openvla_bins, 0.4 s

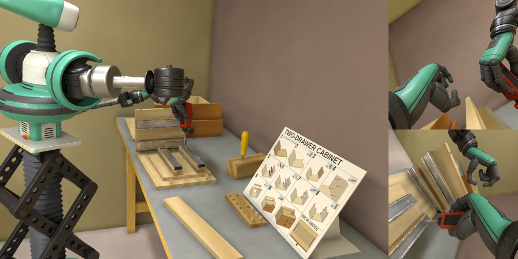R -54 -47 1640, 27 82 50, -54 -30 79, 35, tips 3 15 123, 22 62 124, 5 67 124, -12 71 121, -28 66 109. L -107 -152 1732, 90 39 21, -43 87 24, 10, tips 17 -29 106, 18 -65 108, 7 -44 74, -10 -40 66, -21 -39 60. Base. Camera 646, 5 -95 -30

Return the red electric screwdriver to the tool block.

128 125 128 128 128 128 52 128 128 128 128 128 128 128 128 128 128 128 128 128 128 128 128 128 128 128 128 128 27 128 128 128 128 128 128 128 128 128 128 128 128 128 128 128 128 128 128
